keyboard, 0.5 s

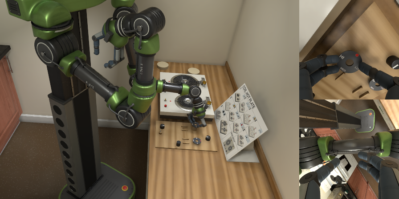R -128 452 796, -40 88 24, 75 47 -47, 40, tips 0 -29 145, 12 28 146, -12 28 146. L 365 1149 1226, -1 100 2, 61 3 -79, 37, tips 0 27 129, 12 -27 131, -12 -26 131. Base. Camera 2049, 4 62 79, 100 -6 0

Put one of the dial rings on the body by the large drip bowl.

R> a1 L> a47 r46 w114 q1 x15 thumb 0 -1 0 index 0 1 0 middle 0 2 0
